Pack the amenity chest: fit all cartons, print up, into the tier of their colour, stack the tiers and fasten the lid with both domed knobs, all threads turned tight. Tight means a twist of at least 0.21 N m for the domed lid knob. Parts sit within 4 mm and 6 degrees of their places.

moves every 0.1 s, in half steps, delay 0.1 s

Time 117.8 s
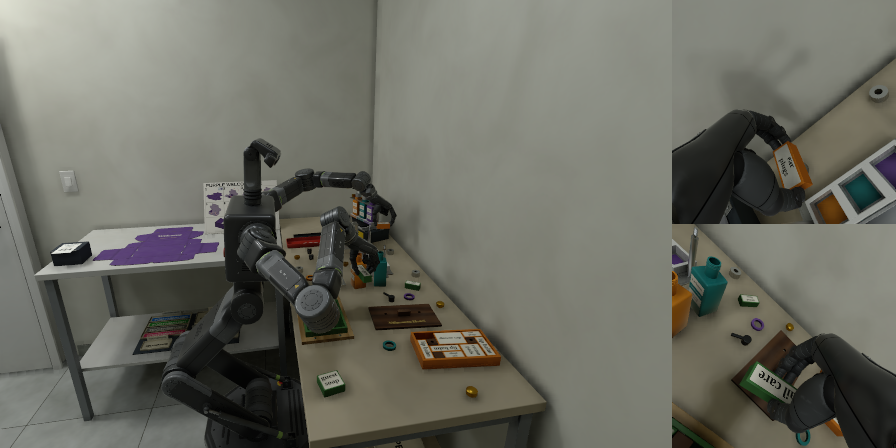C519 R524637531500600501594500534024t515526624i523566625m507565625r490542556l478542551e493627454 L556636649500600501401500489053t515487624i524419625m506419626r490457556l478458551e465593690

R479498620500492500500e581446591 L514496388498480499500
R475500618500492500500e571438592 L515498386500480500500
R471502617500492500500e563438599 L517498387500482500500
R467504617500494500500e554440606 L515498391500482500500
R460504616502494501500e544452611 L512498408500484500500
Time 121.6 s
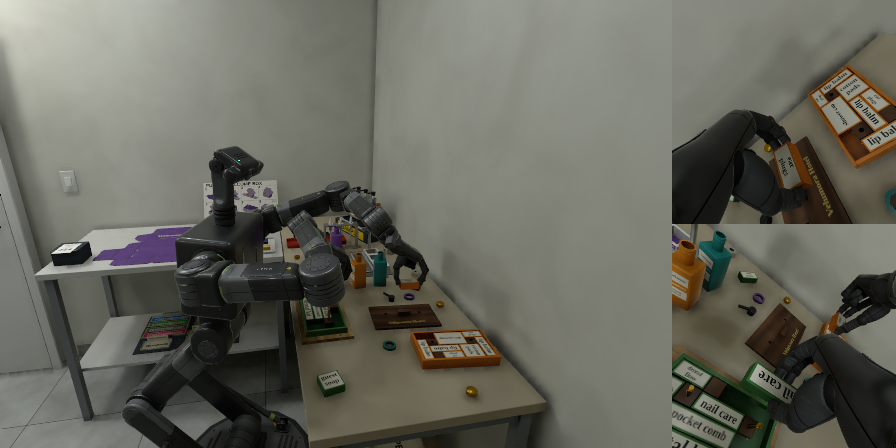C519 R501639519500600501598500520024t515526624i523566625m507565625r490542556l478542551e493598437 L559636508500600501400500491053t515487624i524419625m506419626r490457556l478458551e504586581

hold
R498498499498500499500
hold
hold
Li500505500m499507498
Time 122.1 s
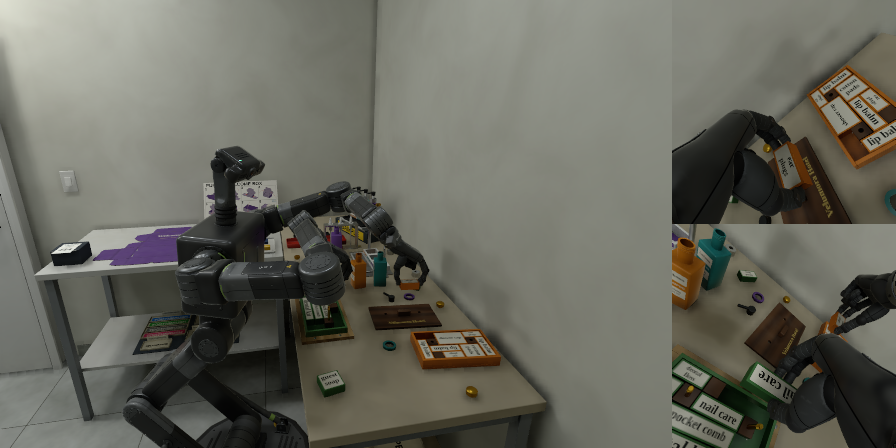C519 R501640520500600500598500519024t515526624i523566625m507565625r490542556l478542551e493598437 L559637509500600500400500492053t515487624i524419625m506419626r490457556l478458551e505586580

hold
hold
R501530503
R502562504
R502594501
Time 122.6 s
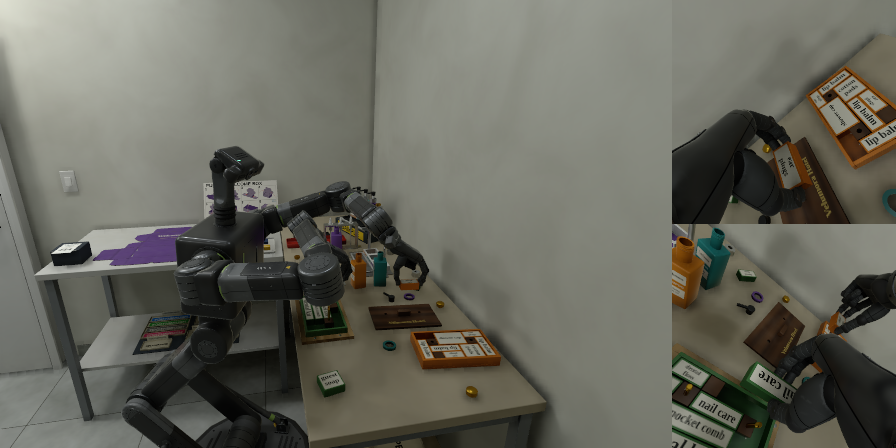C519 R501640519500600500598500519024t515526624i523566625m507565625r490542556l478542551e493599437 L559636508500600500400500492053t515487624i524419625m506419625r490457556l478458551e505586580

R500604500
R498596499e501554498
R496574500
R498540499
hold
